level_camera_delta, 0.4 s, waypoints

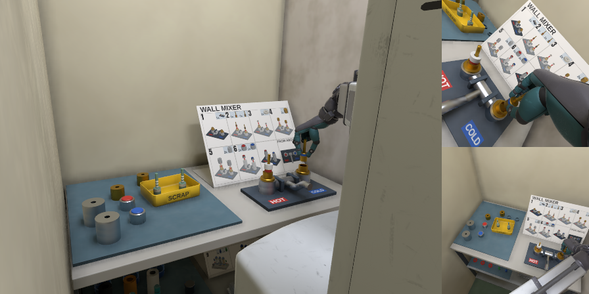R 290 304 998, 0 100 0, -76 0 65, 15, tips 15 33 122, 23 62 123, 6 64 123, -8 29 64, -17 31 57. Base. Camera 433, 1 28 96, 100 -2 0

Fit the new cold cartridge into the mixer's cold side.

R501519498500500502485t501513495i499493498m500492496r500500498l501500501
